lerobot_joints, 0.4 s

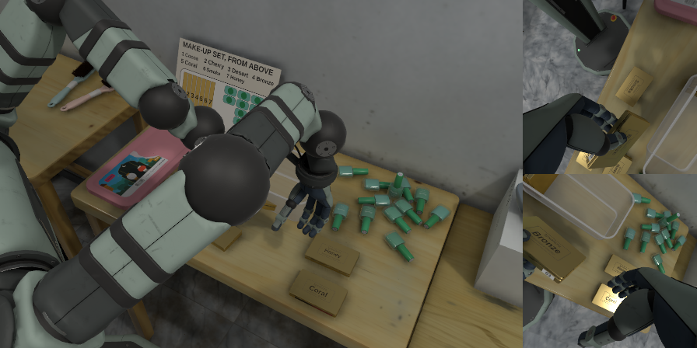R joints 130 13 43 82 62 -45 -35, 487 -146 157, -63 -8 -77, 76 11 -64, 73, tips 13 -4 104, 18 81 105, 3 81 105, -11 81 103. L joints 139 -6 59 102 47 -31 -146, 442 -25 159, 71 16 -68, 65 21 73, 7, tips 14 -28 105, 18 -48 106, 3 -48 105, -10 -47 102. Torso joints 618. Base. Camera 180 -550 795, 37 60 -71, 85 -53 -1
{"right_j1.pos": 129.6, "right_j2.pos": 13.2, "right_j3.pos": 43.5, "right_j4.pos": 81.7, "right_j5.pos": 61.8, "right_j6.pos": -45.3, "right_j7.pos": -35.2, "right_grip.pos": 90, "right_thumb_x.pos": 12.6, "right_thumb_y.pos": -4.4, "right_thumb_z.pos": 104.4, "right_index_x.pos": 17.7, "right_index_y.pos": 81.0, "right_index_z.pos": 105.4, "right_middle_x.pos": 3.2, "right_middle_y.pos": 80.6, "right_middle_z.pos": 105.5, "right_ring_x.pos": -10.6, "right_ring_y.pos": 81.1, "right_ring_z.pos": 102.5, "left_j1.pos": 139.4, "left_j2.pos": -6.3, "left_j3.pos": 58.7, "left_j4.pos": 101.9, "left_j5.pos": 47.1, "left_j6.pos": -31.0, "left_j7.pos": -145.5, "left_grip.pos": 9, "left_thumb_x.pos": 13.8, "left_thumb_y.pos": -28.3, "left_thumb_z.pos": 104.6, "left_index_x.pos": 18.1, "left_index_y.pos": -48.0, "left_index_z.pos": 105.9, "left_middle_x.pos": 3.2, "left_middle_y.pos": -47.8, "left_middle_z.pos": 105.3, "left_ring_x.pos": -10.4, "left_ring_y.pos": -46.9, "left_ring_z.pos": 102.4, "t1.pos": 617.9, "forward.pos": 0.0, "left.pos": 0.0, "turn_left.pos": 0.0}

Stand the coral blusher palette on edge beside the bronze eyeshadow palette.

{"right_j1.pos": 130.7, "right_j2.pos": 27.4, "right_j3.pos": 46.3, "right_j4.pos": 96.1, "right_j5.pos": 54.5, "right_j6.pos": -25.4, "right_j7.pos": -37.1, "right_grip.pos": 90, "right_thumb_x.pos": 12.8, "right_thumb_y.pos": -4.2, "right_thumb_z.pos": 104.4, "right_index_x.pos": 17.6, "right_index_y.pos": 81.6, "right_index_z.pos": 105.3, "right_middle_x.pos": 3.2, "right_middle_y.pos": 81.5, "right_middle_z.pos": 105.4, "right_ring_x.pos": -10.5, "right_ring_y.pos": 82.1, "right_ring_z.pos": 102.4, "left_j1.pos": 136.6, "left_j2.pos": -2.7, "left_j3.pos": 56.1, "left_j4.pos": 96.6, "left_j5.pos": 49.3, "left_j6.pos": -34.4, "left_j7.pos": -137.6, "left_grip.pos": 0, "left_thumb_x.pos": 14.2, "left_thumb_y.pos": -46.0, "left_thumb_z.pos": 98.0, "left_index_x.pos": 17.1, "left_index_y.pos": -36.9, "left_index_z.pos": 101.8, "left_middle_x.pos": 3.2, "left_middle_y.pos": -43.8, "left_middle_z.pos": 103.3, "left_ring_x.pos": -10.4, "left_ring_y.pos": -45.0, "left_ring_z.pos": 101.4, "t1.pos": 618.0, "forward.pos": 0.1, "left.pos": -0.2, "turn_left.pos": 0.0}
